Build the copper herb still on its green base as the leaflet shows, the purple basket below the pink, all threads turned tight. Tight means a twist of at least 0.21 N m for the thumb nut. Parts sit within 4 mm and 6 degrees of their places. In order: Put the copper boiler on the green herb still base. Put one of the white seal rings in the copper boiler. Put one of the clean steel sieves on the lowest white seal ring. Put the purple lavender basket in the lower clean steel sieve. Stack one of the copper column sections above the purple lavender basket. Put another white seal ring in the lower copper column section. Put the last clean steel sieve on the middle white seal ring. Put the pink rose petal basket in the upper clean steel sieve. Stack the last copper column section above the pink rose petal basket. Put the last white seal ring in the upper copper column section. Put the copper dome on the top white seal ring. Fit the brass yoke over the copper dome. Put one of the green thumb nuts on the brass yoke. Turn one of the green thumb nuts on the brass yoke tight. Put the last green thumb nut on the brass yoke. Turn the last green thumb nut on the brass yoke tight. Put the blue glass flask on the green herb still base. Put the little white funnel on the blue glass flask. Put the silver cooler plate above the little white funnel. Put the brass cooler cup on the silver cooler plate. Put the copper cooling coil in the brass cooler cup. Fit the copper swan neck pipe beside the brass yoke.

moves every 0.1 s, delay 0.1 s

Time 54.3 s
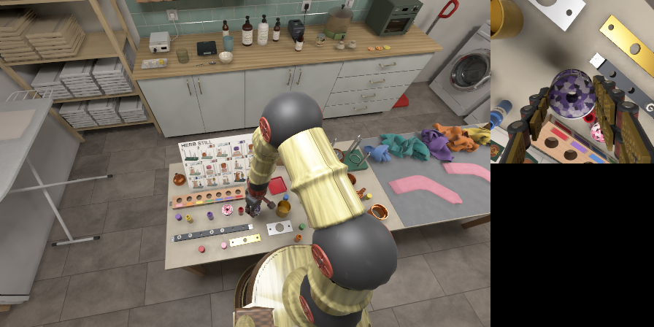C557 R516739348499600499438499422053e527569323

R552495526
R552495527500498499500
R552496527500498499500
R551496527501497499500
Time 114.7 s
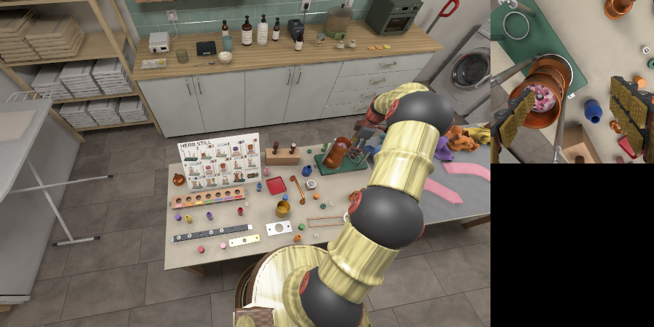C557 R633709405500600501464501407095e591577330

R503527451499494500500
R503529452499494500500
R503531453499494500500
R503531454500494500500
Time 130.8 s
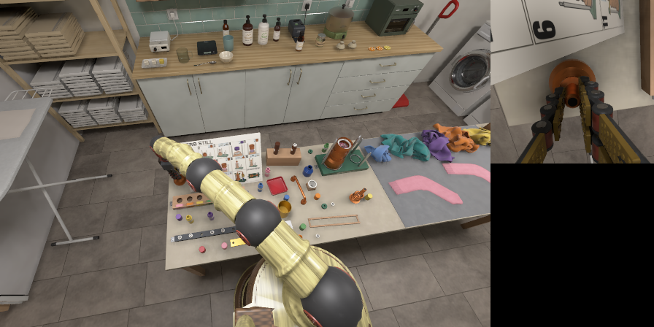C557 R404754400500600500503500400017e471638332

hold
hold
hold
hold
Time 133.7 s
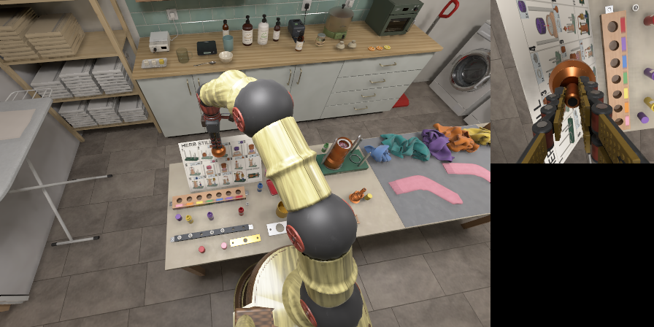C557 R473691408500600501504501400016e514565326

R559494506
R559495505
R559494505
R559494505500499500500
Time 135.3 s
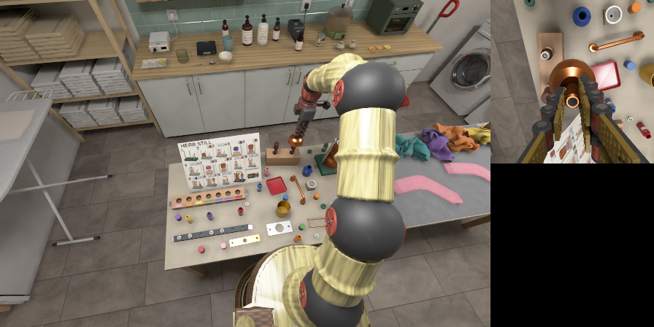C557 R569686419500600500505500400016e558562330

R558494506
R558495506
R557495506
R557495505
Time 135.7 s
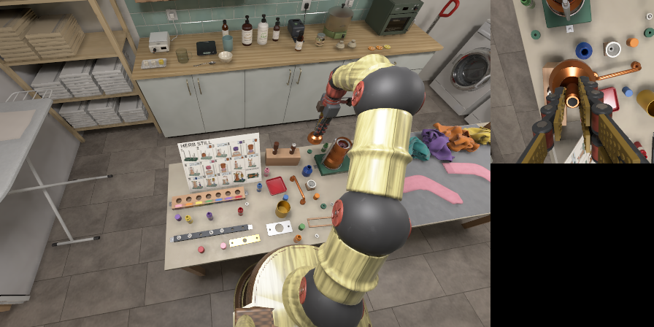C557 R593685422500600500506500400016e569567332

R557495506
R557496506
R554498505
R549502505
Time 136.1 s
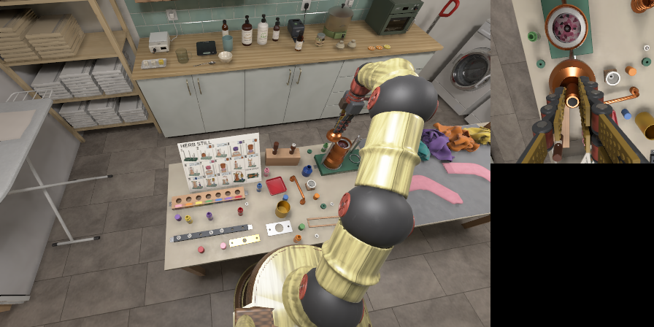C557 R617684424500600500506500400016e581574335

R537515503
R524526501
R510528500
R501521500
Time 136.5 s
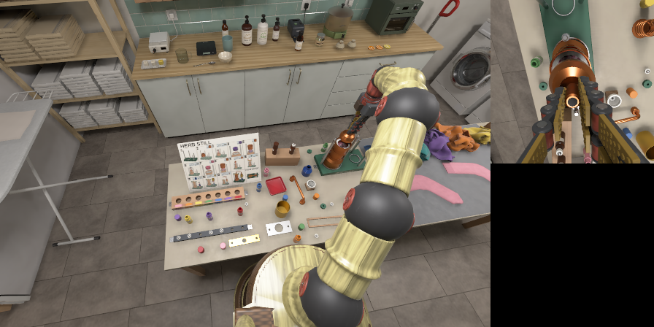C557 R631692426500600500506500400016e587583338

R497511498
R497503497
hold
hold
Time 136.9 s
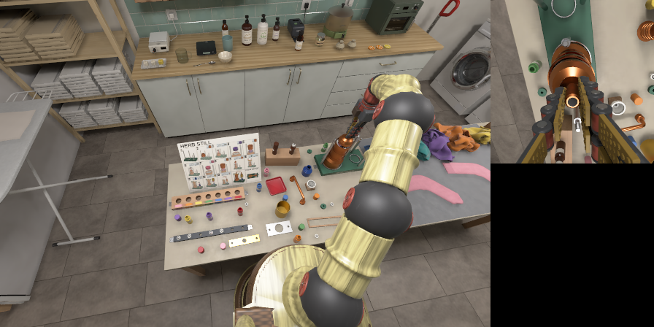C557 R631696426501600500506500400016e588584339

R499501500500500501500
R498505501
R498508500
R498509499
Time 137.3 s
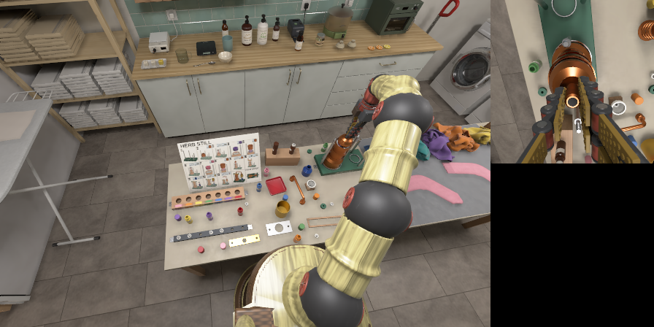C557 R631698427500600500506500400016e588587340

R498508498
R498506497
hold
hold
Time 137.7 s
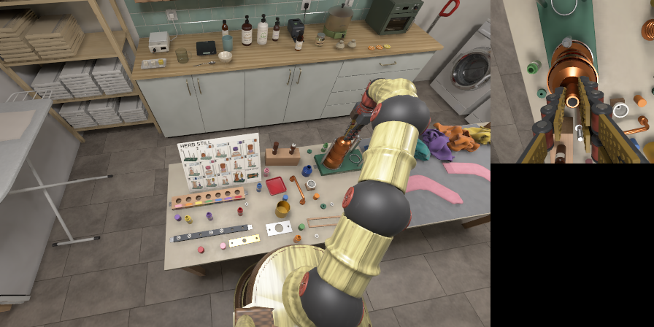C557 R631702426500600500506500400016e588588340

hold
hold
R499499499500500500516
hold
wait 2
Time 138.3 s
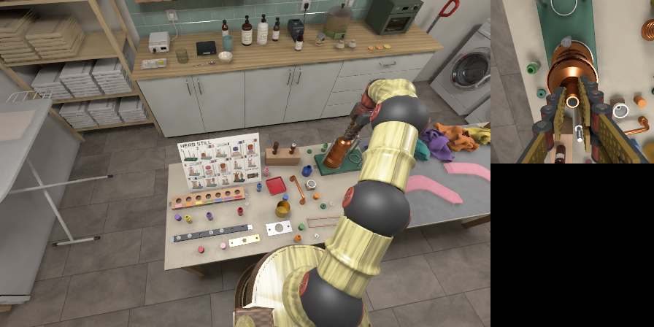C557 R631702427500600500506500400017e589588341

hold
hold
R499497498
hold
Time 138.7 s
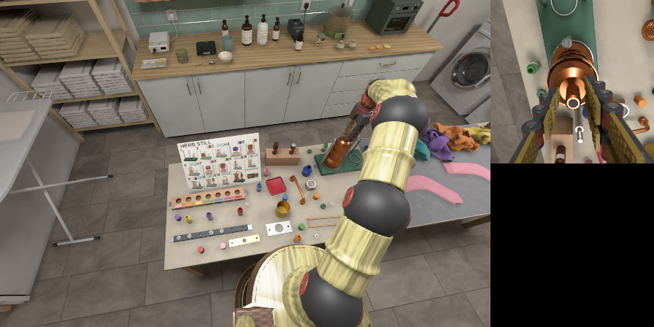C557 R631702426500600500506500400032e588588340

hold
hold
R499488499
R498476498
R496462496
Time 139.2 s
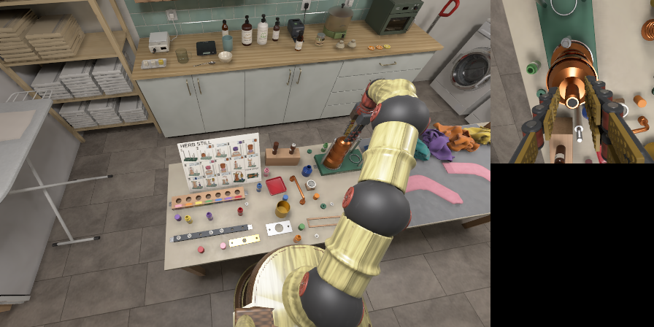C557 R631700426500600500506500400032e588586339

R490459492
R481466485500499500500
R470481478
R461498472
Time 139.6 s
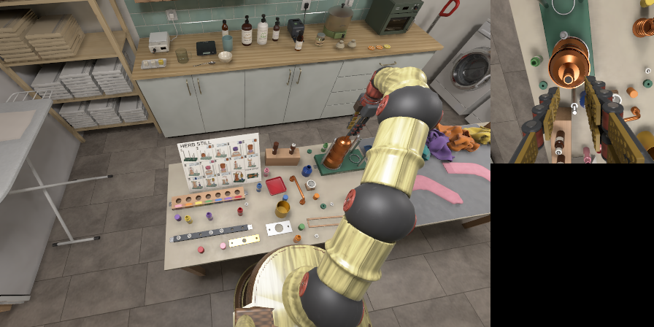C557 R626687422500600501507501400032e583574333

R457508469499499500517
R455515465
R454515465500499501500
R454515465500499501500
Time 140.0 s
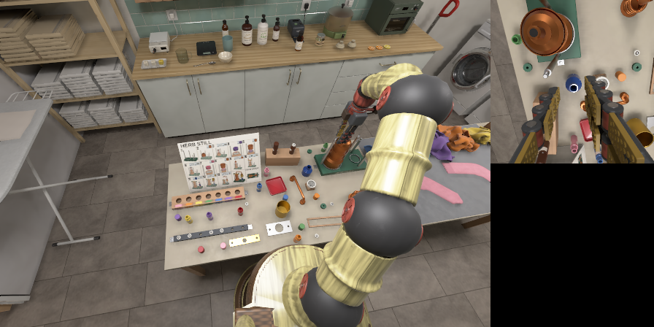C557 R608691410500600500508500400033e574564326

R454515465
R455516466499499500500
R455516466
R454515466500498501500
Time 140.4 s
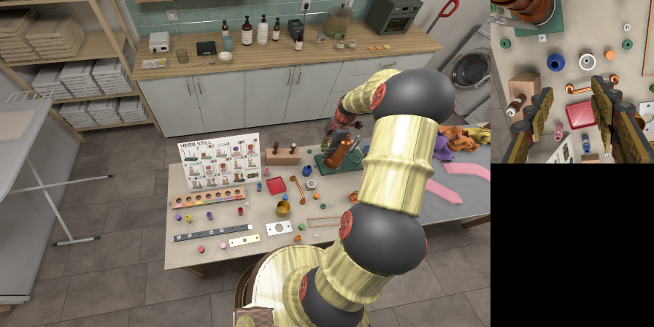C557 R590698397500600500509500400049e566558321

R454515465
R455515465
R455516466499499500500
R455516466
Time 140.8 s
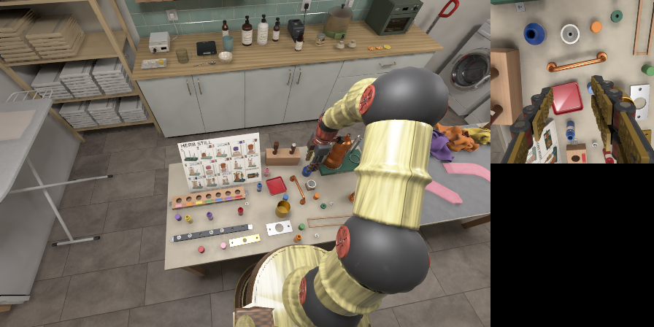C557 R571705383500600501510501401049e557555316

R455516466
R455515466500499501500
R456515465500498501500
R456516465
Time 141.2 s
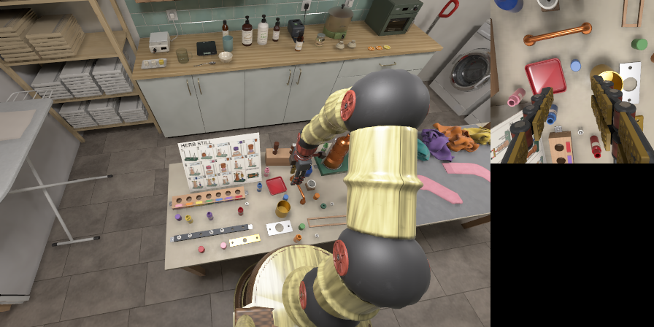C557 R552712370501600500512500401049e548554313

R456516465
R456516466500499501500
R456516466
R456516466499499501500
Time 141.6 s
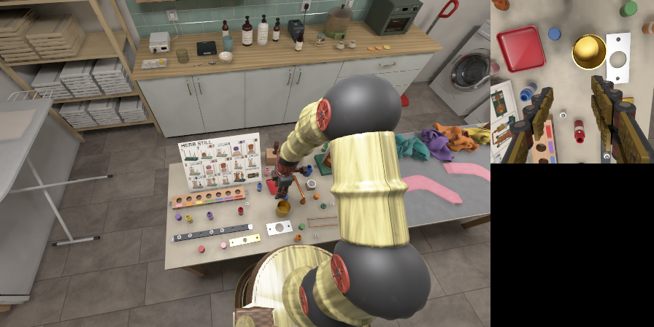C557 R534720356501600501514501401049e537556312

R456516466499498501500
R457516466
R457516466
R456516466500499502500
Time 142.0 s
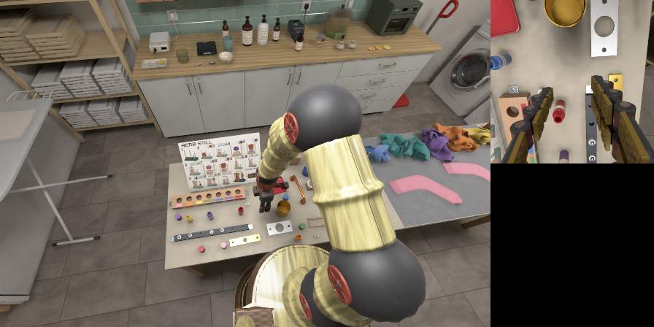C557 R515727342501600500515500401049e524559310

R456516466
R456516466500499501500
R456516466500499501500
R456515467
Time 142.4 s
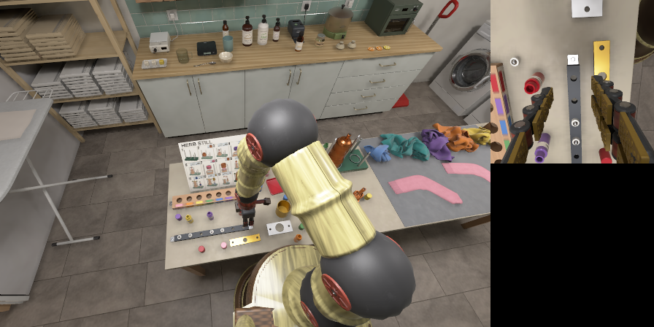C557 R497734328501600500516500401049e508565307

R456515467499498501500
R458516468
R460515470
R469511476
